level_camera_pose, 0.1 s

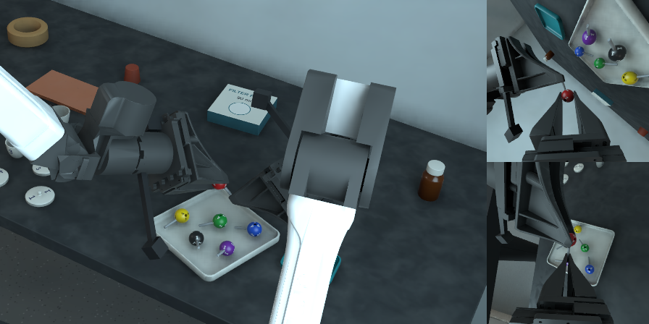R 52 754 886, -63 77 5, 45 31 84, 3. L 21 742 902, 76 36 54, -59 73 35, 22. Camera 852, 5 61 79, 100 -8 0
R513688472437577505545531584003 L505686475576536554441573535022

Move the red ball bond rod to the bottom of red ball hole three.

R512689472437577505546532583000 L505685476576536555441573534017
